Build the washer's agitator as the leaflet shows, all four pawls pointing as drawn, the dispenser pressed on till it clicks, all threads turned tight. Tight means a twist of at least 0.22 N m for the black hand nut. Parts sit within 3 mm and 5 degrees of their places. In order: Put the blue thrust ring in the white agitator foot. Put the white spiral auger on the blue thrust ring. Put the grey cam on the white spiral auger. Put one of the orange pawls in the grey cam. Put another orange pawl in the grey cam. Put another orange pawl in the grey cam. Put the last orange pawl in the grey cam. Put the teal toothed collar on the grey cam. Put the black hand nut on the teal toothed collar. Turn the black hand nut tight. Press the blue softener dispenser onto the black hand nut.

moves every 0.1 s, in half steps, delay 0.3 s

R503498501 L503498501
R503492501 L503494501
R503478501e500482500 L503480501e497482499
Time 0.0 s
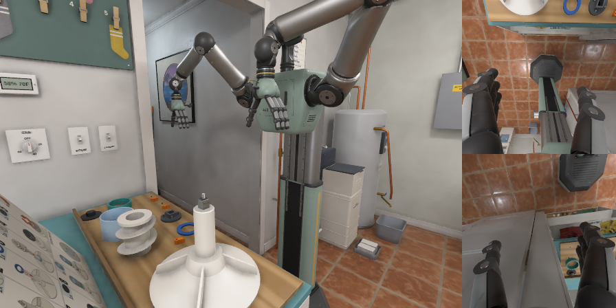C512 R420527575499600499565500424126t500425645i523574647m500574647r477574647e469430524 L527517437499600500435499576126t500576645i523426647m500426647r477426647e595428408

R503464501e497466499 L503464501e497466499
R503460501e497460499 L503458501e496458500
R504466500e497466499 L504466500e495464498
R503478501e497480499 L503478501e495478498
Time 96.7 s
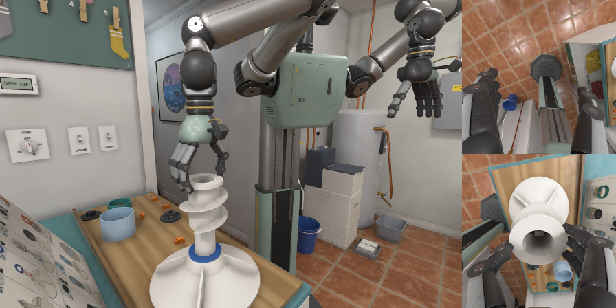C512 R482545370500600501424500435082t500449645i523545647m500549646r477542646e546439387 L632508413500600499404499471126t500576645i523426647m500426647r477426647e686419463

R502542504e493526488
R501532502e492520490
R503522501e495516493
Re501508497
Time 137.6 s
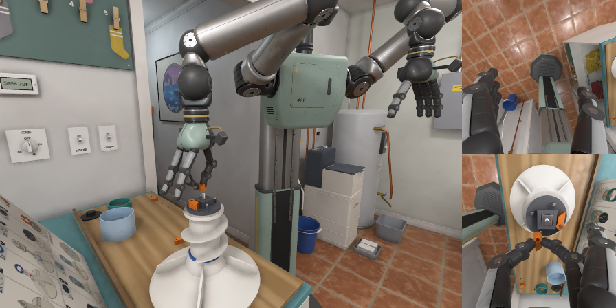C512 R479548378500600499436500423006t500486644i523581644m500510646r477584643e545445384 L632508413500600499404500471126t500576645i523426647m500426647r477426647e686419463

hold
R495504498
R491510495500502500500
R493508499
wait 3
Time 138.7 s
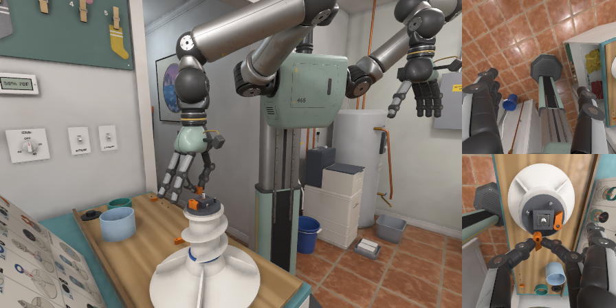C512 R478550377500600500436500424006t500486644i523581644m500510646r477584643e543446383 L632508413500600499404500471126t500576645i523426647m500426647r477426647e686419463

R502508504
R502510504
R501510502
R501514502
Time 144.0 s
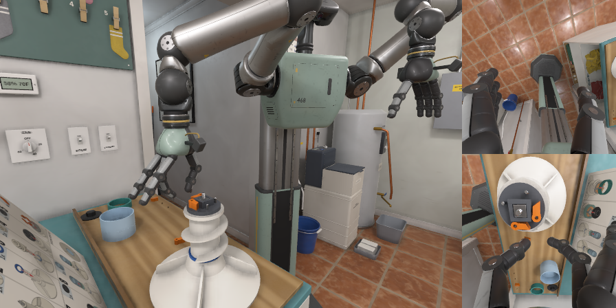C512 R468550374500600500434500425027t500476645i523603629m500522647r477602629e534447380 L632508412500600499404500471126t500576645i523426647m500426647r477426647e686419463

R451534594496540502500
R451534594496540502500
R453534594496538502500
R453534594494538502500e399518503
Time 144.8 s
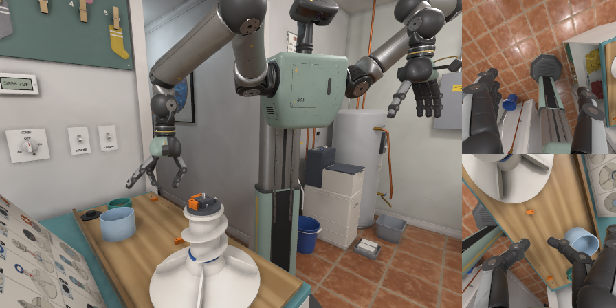C512 R448560411496600496405495469028t500476645i523603629m500522647r477602629e502453377 L632508412500600499404499471126t500576645i523426647m500426647r477426647e686419463

R453534596494540500500
R454532593494538500500
R454532593494538502500
R453532596494538500500
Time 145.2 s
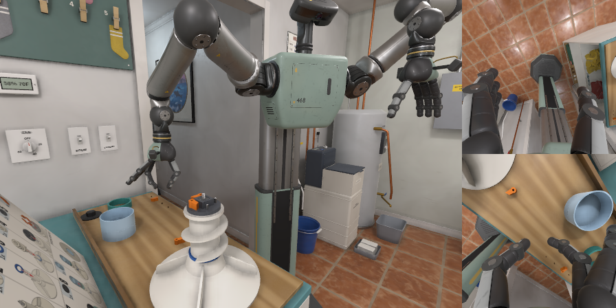C512 R438568431494600494400494498028t500476645i523603629m500522647r477602629e477459384 L632508413500600499404499471126t500576645i523426647m500426647r477426647e686419463

R455532595494538500500
R456532592494538500500
R454532593494540500500
R454530593494540500500
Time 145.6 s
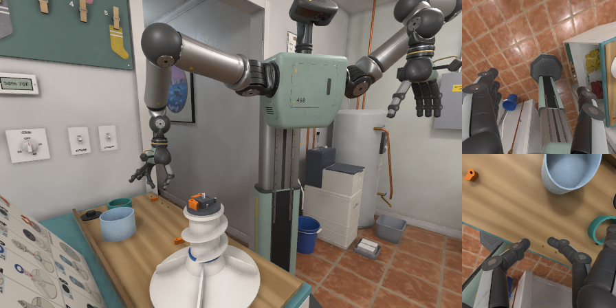C512 R428576451492599491404495527028t500476645i523603629m500522647r477602629e454466399 L632508413500600499404499471126t500576645i523426647m500426647r477426647e686419463

R454530593494538500500
R459530584493536499500
R467528572496532500500
R479532548498520501500
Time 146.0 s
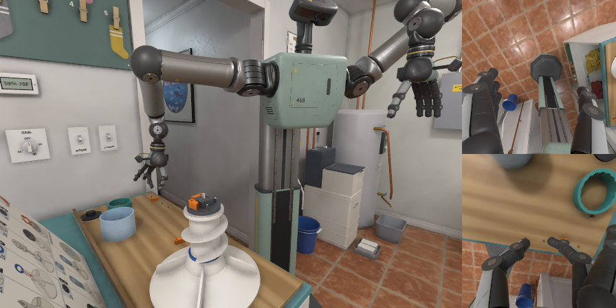C512 R418583471490599489416497554028t500476645i523603629m500522647r477602629e439473419 L632508413500600499404499471126t500576645i523426647m500426647r477426647e686419463

R491534519
R498522505
hold
hold
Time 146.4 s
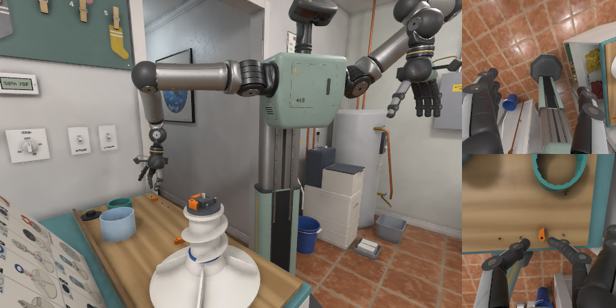C512 R410590486488599488430500572028t500476645i523603629m500522647r477602629e432479435 L632508413500600499404499471126t500576645i523426647m500426647r477426647e686419463

hold
hold
hold
hold
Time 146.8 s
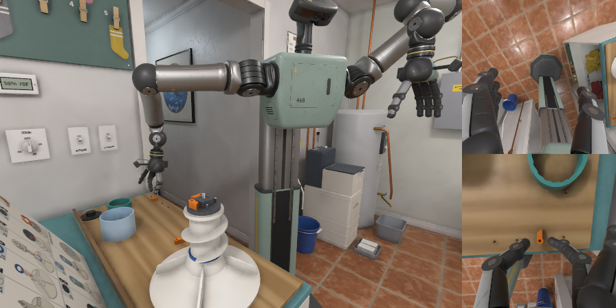C512 R410593486488599488430500572028t500476645i523603629m500522647r477602629e432480437 L632508412500600499404500471126t500576645i523426647m500426647r477426647e686419463

hold
R503498503
hold
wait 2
R502512504t500501500m500499500
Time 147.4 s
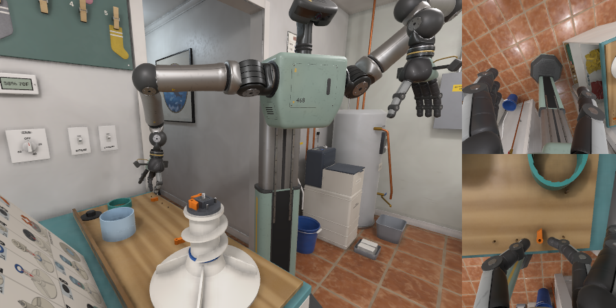C512 R410593486488599488430500572028t500476645i523603629m500522647r477602629e432480437 L632508413500600499404500471126t500576645i523426647m500426647r477426647e686419463

R503524503498502501500t500504499i500499501m500493498r500499501
R504530505498504501500t500501500i500501500m500498500r500500499
R504530505500504500500t500503499i500500501m500496499r500499500
R502526504t500501501m500502501r500501499
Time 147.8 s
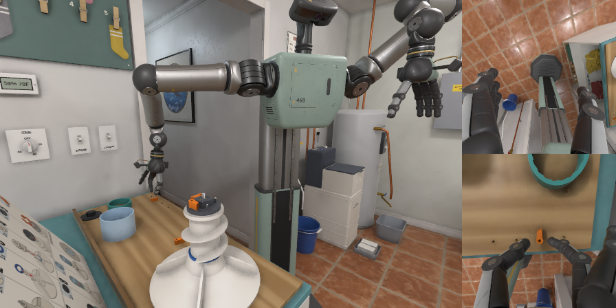C512 R410595486488599488430500572027t500476645i523603629m500521647r477602629e432480438 L632508413500600499404500471126t500576645i523426647m500426647r477426647e686419463

R503522501
R503512501i500501499
hold
hold
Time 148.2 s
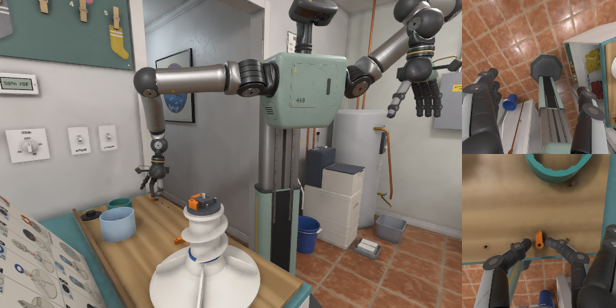C512 R411602487487599488432500573022t500479645i523602630m500519646r477602629e431482441 L632508413500600499404500471126t500576645i523426647m500426647r477426647e686419463

Rt500503500m500498500
Rt500506500m500495500
Rt500506500m500495500
Rt500506500m500495500
Rt500506500m500495500
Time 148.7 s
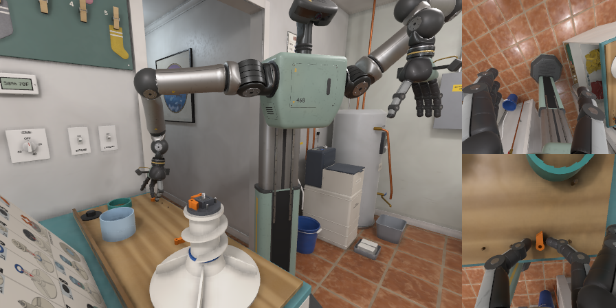C512 R411603487487599488432500573021t500480645i523603629m500519647r477603629e431483442 L632508413500600499404500471126t500576645i523426647m500426647r477426647e686419463

Rt500506500m500495500
Rt500502499m500499499
Rt500505497i500498502m500492496r500498502
Rt500510495i500494505m500484493r500495505
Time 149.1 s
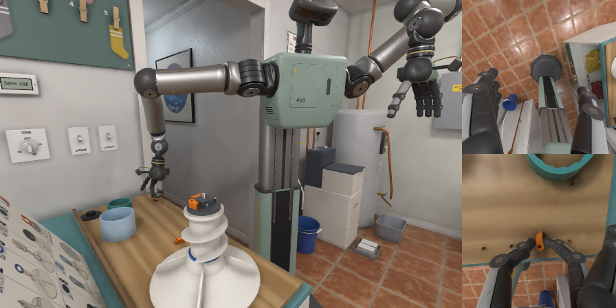C512 R411603487487599488432500573009t500486646i523603629m500514647r477603629e431483442 L632508413500600499404500471126t500576645i523426647m500426647r477426647e686419463

Rt500513494m500480491r500494505
Ri500494505r500494505
Ri500494505r500494505
Ri500493505r500494505
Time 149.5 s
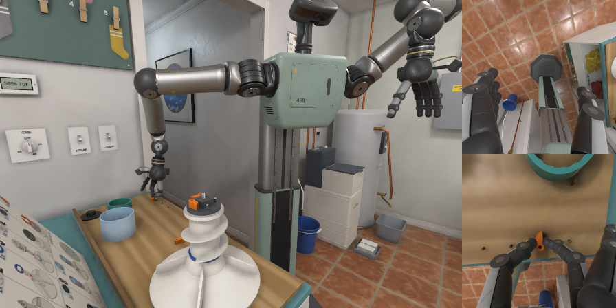C512 R411603487487599488432500573007t500488645i523599632m500512646r477600631e431483442 L632508413500600499404500471126t500576645i523426647m500426647r477426647e686419463

Ri500493505r500493505
Ri500494504
Ri500494504
Rr500497502
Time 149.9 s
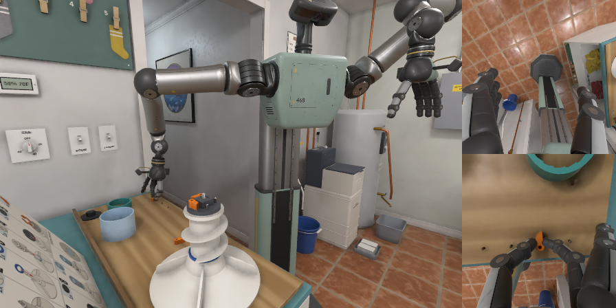C512 R411603487487599488432500573006t500488645i523592638m500512646r477593637e431483442 L632508413500600499404500471126t500576645i523426647m500426647r477426647e686419463

hold
hold
R501480502
R504462498
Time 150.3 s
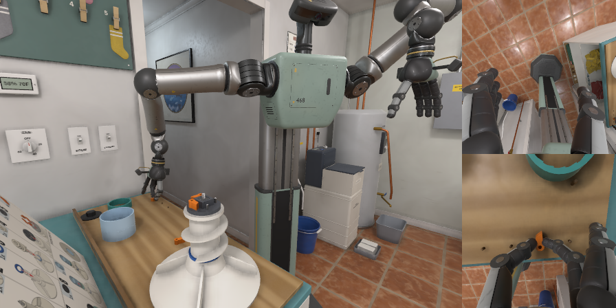C512 R411603487487599488432500573006t500488645i523585642m500512646r477588641e431483442 L632508413500600499404500471126t500576645i523426647m500426647r477426647e686419463

R511458489500494500500
R521462474500488500500
R534460451500480500500
R545458431497472499500
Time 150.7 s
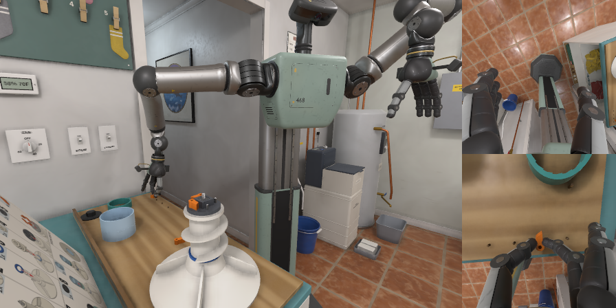C512 R411598486487599488432500573006t500488645i523585643m500512646r477587641e431481439 L632508413500600499404500471126t500576645i523426647m500426647r477426647e686419463

R551454420497468499500
R551454420500468500500
R553454419500468500500
R554454421499468498500
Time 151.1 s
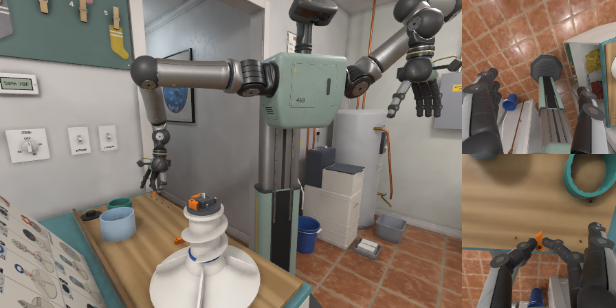C512 R419589474489598486420500560006t500488645i523585643m500512646r477587641e435476428 L632508413500600499404500471126t500576645i523426647m500426647r477426647e686419463

R554454421499468498500
R553454419499466498500
R553456419499468498500
R553454419499468498500e581450435
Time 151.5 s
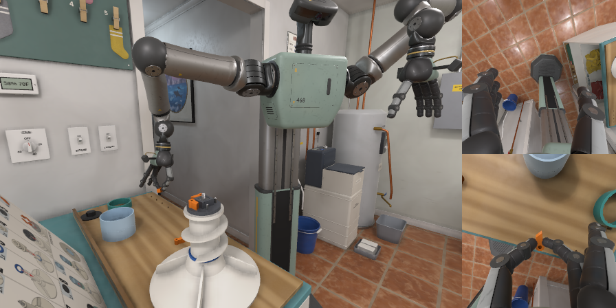C512 R430579456493598484408499539006t500488645i523585643m500512646r477587641e445469410 L632508412500600499404500471126t500576645i523426647m500426647r477426647e686419463

R553454419499468498500e583436450
R551452420498468501500e593440452
R552454422500468500500e604452454
R553454419500468500500
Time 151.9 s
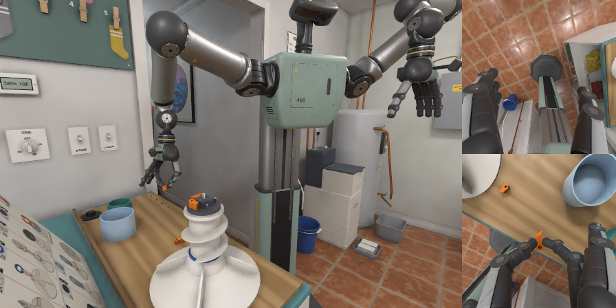C512 R441569437497599483401500516006t500488645i523585643m500512646r477587641e461460395 L632508412500600499404500471126t500576645i523426647m500426647r477426647e686419463

R553454419499468498500
R552454422499468498500
R551452420500468500500
R553452419500468500500
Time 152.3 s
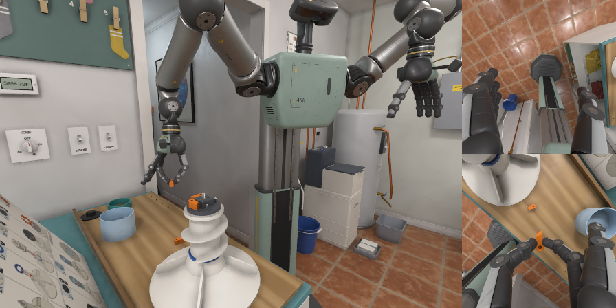C512 R452559419501599483400499492006t500488645i523585643m500512646r477587641e483448384 L632508413500600499404500471126t500576645i523426647m500426647r477426647e686419463

R553452419499466498500
R552454422499466498500
R549458425500462500500
R546464429500458500500e565466527
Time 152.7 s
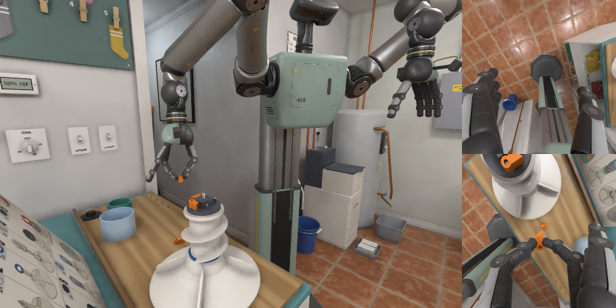C512 R463549401505599484405500467006t500488645i523585643m500512646r477587641e509440381 L632508412500600499404500471126t500576645i523426647m500426647r477426647e686419463

R547474426499466498500e548458532
R554482417497474499500e551478524
R555500414498476501500e549506508
R552516417500476500500
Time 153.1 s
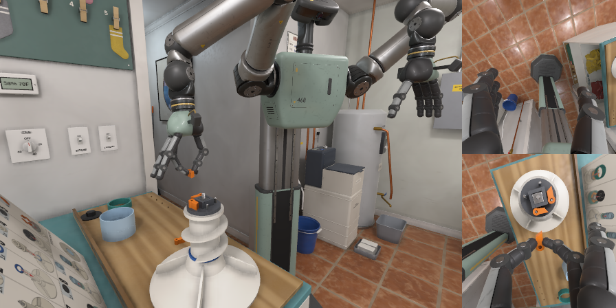C512 R474541384510599486419500442006t500488645i523585643m500512646r477587642e528435385 L632508412500600499404500471126t500576645i523426647m500426647r477426647e686419463

R543522432499478498500
R529522455499484498500
R509524485498492501500
R493526505
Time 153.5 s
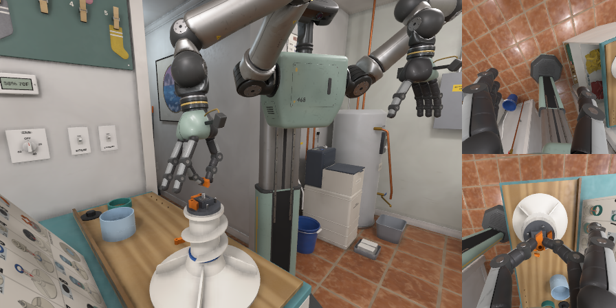C512 R485542366513599488431500428006t500488645i523585643m500512646r477587642e537434387 L632508413500600499404499471126t500576645i523426647m500426647r477426647e686419463

R491516510
R496504506499500498500
hold
hold
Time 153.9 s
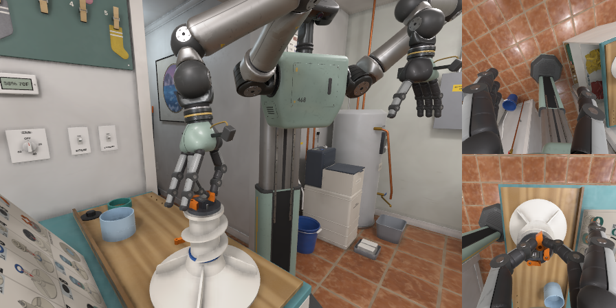C512 R487548362513599489435500424006t500488645i523585643m500512646r477587642e538438385 L632508413500600499404500471126t500576645i523426647m500426647r477426647e686419463

hold
hold
hold
hold
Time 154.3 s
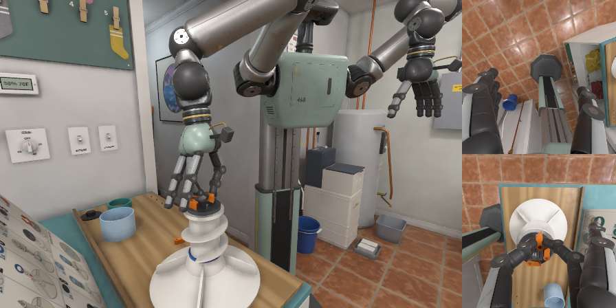C512 R486548362514598489435500424006t500488645i523585643m500512646r477587642e537439384 L632508413500600499404500471126t500576645i523426647m500426647r477426647e686419463

hold
R499498503
hold
R499498503
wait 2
R502506504500496500500
R502514504500494500500
hold
R501502502
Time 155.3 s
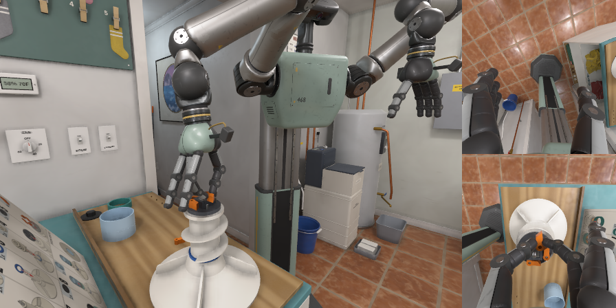C512 R486548362514598489435500424006t500488645i523585643m500512646r477587642e537439384 L632508413500600499404500471126t500576645i523426647m500426647r477426647e686419463

hold
hold
hold
R502504504500498500500
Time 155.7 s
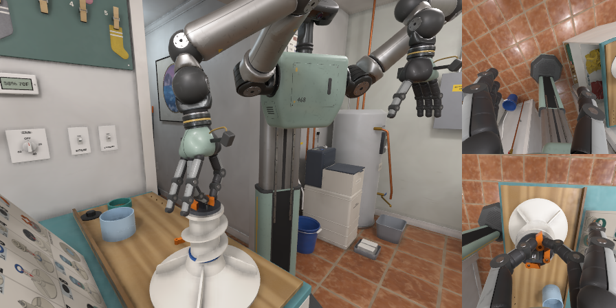C512 R486550362514598489437500422006t500488645i523585643m500512646r477587641e537440384 L632508412500600499404500471126t500576645i523426647m500426647r477426647e686419463

R502508504
R501510502
R501512502
R500516504
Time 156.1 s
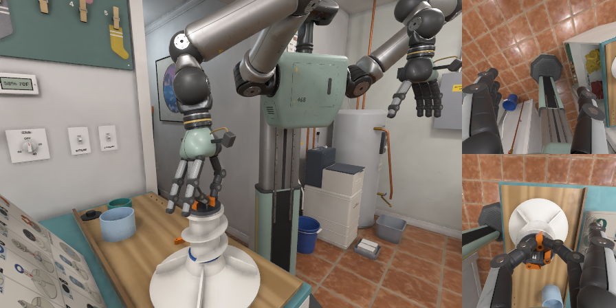C512 R487550362514598489438500422006t500488645i523585643m500512646r477587642e537441384 L632508413500600499404500471126t500576645i523426647m500426647r477426647e686419463

R499518503
R499512503
hold
hold
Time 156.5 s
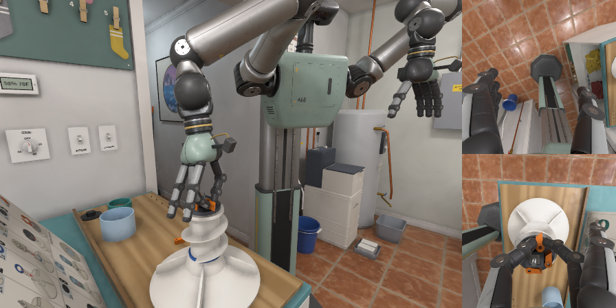C512 R487553362514598489438500422006t500488645i523585643m500512646r477587642e537442383 L632508413500600499404499471126t500576645i523426647m500426647r477426647e686419463

hold
Rt500506498m500490496
Rt500499500m500499500
Rm500501500
Rt500499500
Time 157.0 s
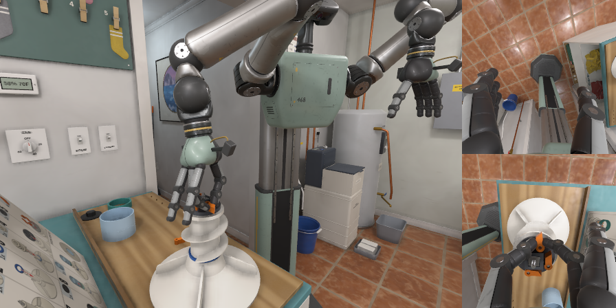C512 R487554362514598489438500422006t500488645i523585643m500512646r477587641e537443382 L632508413500600499404499471126t500576645i523426647m500426647r477426647e686419463

Rt500499500
Rm500501500
Rt500494500i500501499m500505500r500501499
Rt500490500i500509494m500509500r500508494
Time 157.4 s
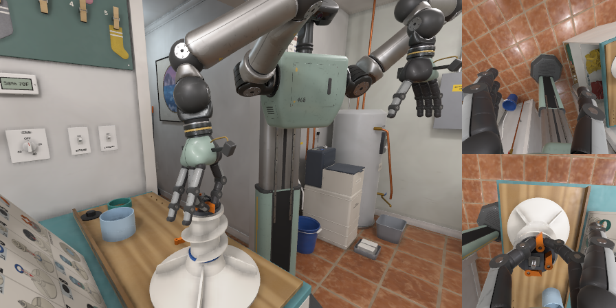C512 R487554362514598489438500422010t500487645i523585643m500514646r477587641e537444382 L632508413500600499404500471126t500576645i523426647m500426647r477426647e686419463

Rt500489500i500513491m500506500r500509494
Rt500490500i500513490m500503500r500511492
Rt500497500r500509493
Rt500501500i500506495
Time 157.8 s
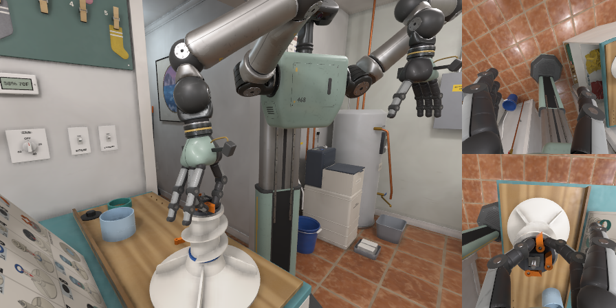C512 R487554362514598489438500422018t500482645i523587641m500518646r477588640e537444382 L632508413500600499404500471126t500576645i523426647m500426647r477426647e686419463

Rr500504496
Ri500503498
Rr500502498
Rr500502498
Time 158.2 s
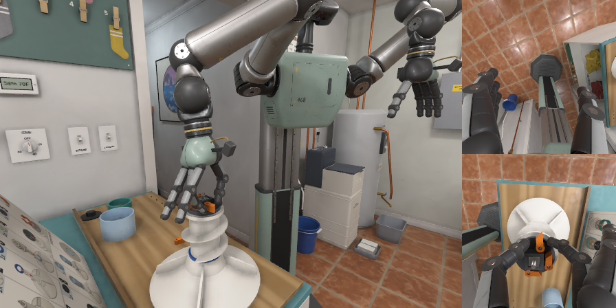C512 R487554362514598489438500422028t500475645i523600631m500521646r477600632e537444382 L632508413500600499404500471126t500576645i523426647m500426647r477426647e686419463

R506498504
R518496507e516492508
R525496513
R526496521r500503498
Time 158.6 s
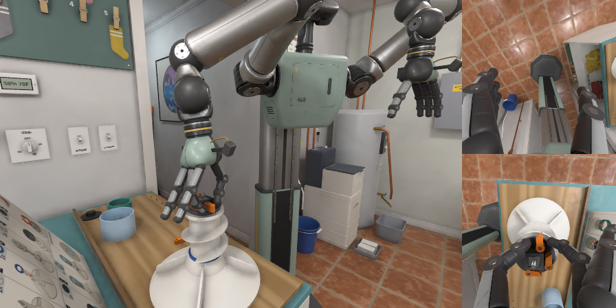C512 R487554362514598489438500422026t500477645i523601630m500521646r477599633e537444382 L632508413500600499404500471126t500576645i523426647m500426647r477426647e686419463

R522498526
R516498523r500504496
R512500519
R509500516
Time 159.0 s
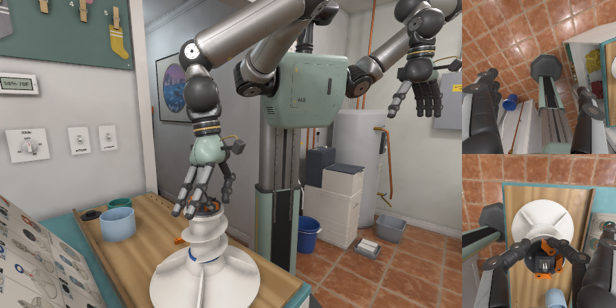C512 R492554365514598489438500422026t500477645i523601630m500521646r477599632e541442384 L632508413500600499404500471126t500576645i523426647m500426647r477426647e686419463

R505498511
hold
R501494502
R504488498
